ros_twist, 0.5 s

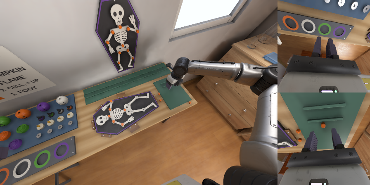R 490 -353 55, 0 0 -100, 19 -98 0, 44. L 358 481 179, 0 0 -100, 9 -100 0, 18. Camera 222 -21 590, 46 -16 -87, -32 -95 0

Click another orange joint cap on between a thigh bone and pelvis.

right_twist: {linear: {x: 0.002, y: 0.000, z: -0.007}, angular: {x: 0.00, y: 0.00, z: 0.00}}
right_gripper: {position: 0.044}
left_twist: {linear: {x: 0.000, y: 0.000, z: 0.000}, angular: {x: 0.00, y: 0.00, z: 0.00}}
left_gripper: {position: 0.018}
